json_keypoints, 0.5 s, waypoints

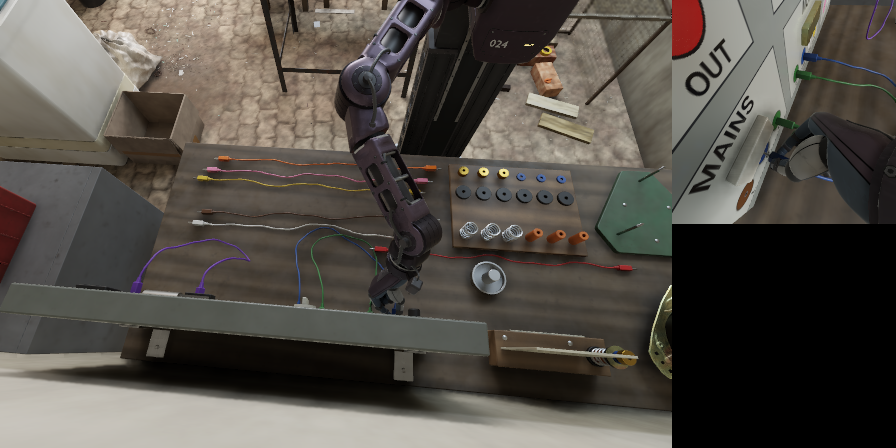R 682 -216 69, 58 42 -69, 4 -87 -50, 0, tips 14 32 104, 13 50 106, 6 38 52, -8 36 47, -18 36 43. Base. Camera 752 -312 739, -36 -6 -93, -9 100 -3
{"arm": {"points": [611.7, -266.7, 152.5, 681.3, -207.2, 74.2, 682.1, -224.6, 64.3], "thumb": [14.1, 32.3, 104.1], "index": [13.0, 50.4, 105.6], "middle": [5.6, 37.8, 52.2], "ring": [-8.5, 36.0, 46.8], "little": [-18.5, 35.5, 42.8]}, "base": [0.0, 0.0, 0.000]}

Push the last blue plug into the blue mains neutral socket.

{"arm": {"points": [616.6, -267.1, 152.7, 686.3, -207.6, 74.5, 687.1, -225.0, 64.6], "thumb": [17.0, 55.3, 93.1], "index": [18.0, 25.4, 93.6], "middle": [5.5, 37.9, 52.2], "ring": [-8.5, 36.2, 46.5], "little": [-18.2, 35.5, 42.8]}, "base": [0.0, -0.1, 0.000]}
